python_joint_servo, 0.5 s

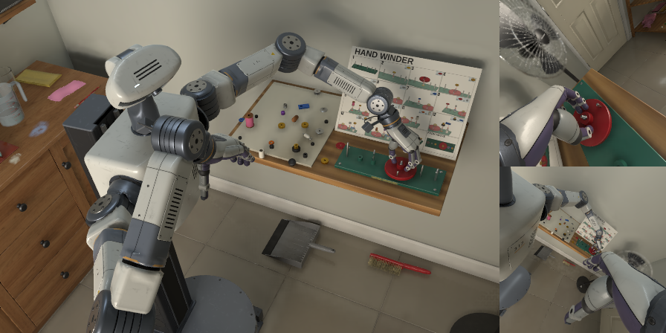R joints -67 130 126 118 -49 89 -172, 299 -118 458, -1 0 -100, 18 98 0, 96, tips 15 -12 123, 21 106 124, 4 106 125, -13 107 122, -28 104 102. L joints 93 65 -115 74 111 -32 -20, 627 453 46, 1 0 -100, -94 33 -1, 32, tips 15 -23 124, 24 -70 126, 6 -71 125, -10 -40 65, -21 -39 59. Torso joints 695. Base. Camera 680 -744 1186, -32 64 -70, 93 36 -9
right.servo_j([-1.162, 2.264, 2.201, 2.062, -0.847, 1.546, -3.006])
right.gripper.move(0.096)
right.move_thumb(0.015, -0.012, 0.123)
right.move_index(0.021, 0.106, 0.124)
right.move_middle(0.004, 0.106, 0.125)
right.move_ring(-0.013, 0.107, 0.122)
right.move_little(-0.028, 0.104, 0.102)
left.servo_j([1.622, 1.127, -2.014, 1.296, 1.936, -0.563, -0.354])
left.gripper.move(0.032)
left.move_thumb(0.015, -0.023, 0.124)
left.move_index(0.024, -0.070, 0.126)
left.move_middle(0.006, -0.071, 0.125)
left.move_ring(-0.010, -0.040, 0.065)
left.move_little(-0.021, -0.039, 0.059)
torso.move(0.695)
base.move(0.000, 0.000, 0.000)

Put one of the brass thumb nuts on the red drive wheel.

right.servo_j([-1.161, 2.266, 2.202, 2.063, -0.847, 1.546, -3.003])
left.servo_j([1.711, 1.195, -2.012, 1.378, 1.858, -0.635, -0.273])
left.gripper.move(0.033)
left.move_index(0.024, -0.071, 0.126)
left.move_middle(0.006, -0.070, 0.125)
left.move_ring(-0.010, -0.040, 0.066)
